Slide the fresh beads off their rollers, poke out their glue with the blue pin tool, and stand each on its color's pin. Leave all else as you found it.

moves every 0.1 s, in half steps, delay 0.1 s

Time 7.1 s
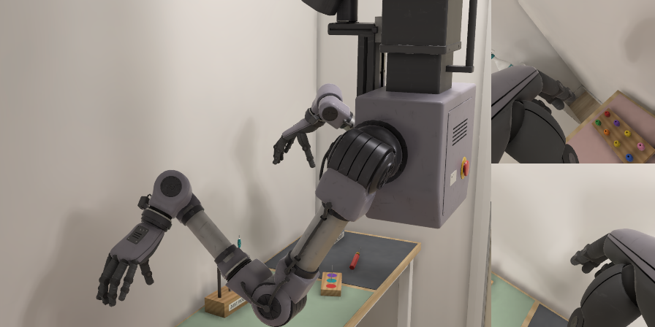C514 R532619747500600500413500550096t515488623i526605624m505606625r484606622l460602603e619619725 L434642576493600502568503574096t515512623i526395624m505394625r484394622l460398603e512648574

hold
B497497499
B490491497
B480482495
B470474493
B463467491
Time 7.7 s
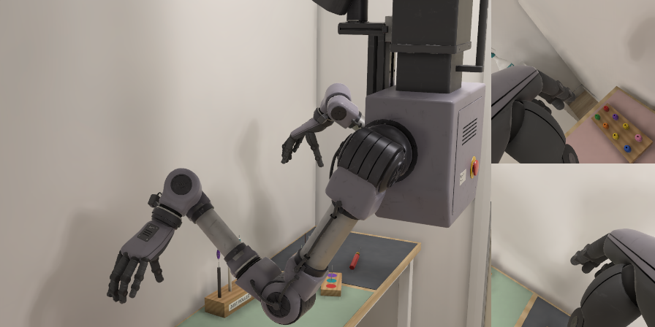C514 R544619750500600500414500551096t515488623i526605624m505606625r484606622l460602603e631619726 L444642580493600502569503573096t515512623i526395624m505394625r484394622l460398603e522648577

B458463489
B454460488
B453459488
B455460488
B460465489
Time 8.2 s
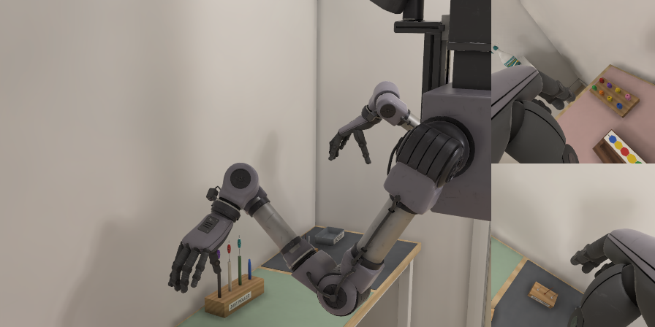C514 R583620758500600500416500554096t515488623i526605624m505606625r484606622l460602603e668619730 L476642593493600503572503570096t515512623i526395624m505394625r484394622l460398603e553648586

B466470491
B475478494
B484486496
B494494498
hold
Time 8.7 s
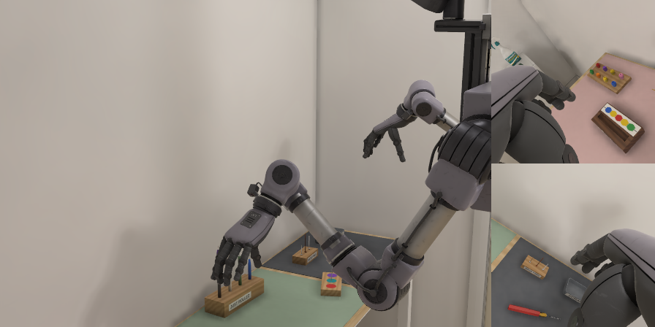C514 R602620761500600500417500556096t515488623i526605624m505606625r484606622l460602603e686619732 L492642598493600503573503568096t515512623i526395624m505394625r484394622l460398603e568648590

hold
hold
hold
hold
hold
Lm500507500r500502500
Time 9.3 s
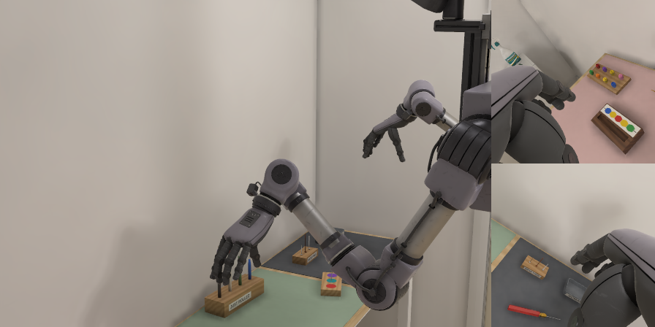C514 R601619761500600500417500556096t515488623i526605624m505606625r484606622l460602603e686619732 L491642598493600503573503568096t515512623i526395624m505394625r484394622l460398603e568648590

Lm500533494r502520501l502508504
Lm500555473r504552487l508536505
Li500501500m500550457r505561457l512560485
Lm500527461r503541447l510552457
Lr500513461l505526455
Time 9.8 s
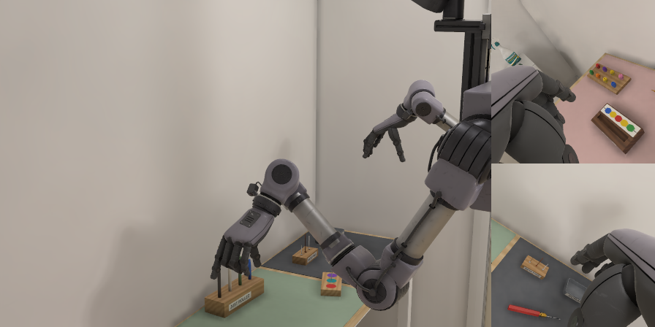C514 R602619761500600500417500556096t515488623i526605624m505606625r484606622l460602603e687619732 L491642598493600503573503568073t515512623i526396625m505453591r489456593l471450599e568648590

Li500499500m500503492
Lm500500495r500500495l500499491
Lm500500496l500499496
Rm500493500r500499500
Rm500467494r502480500l502492504
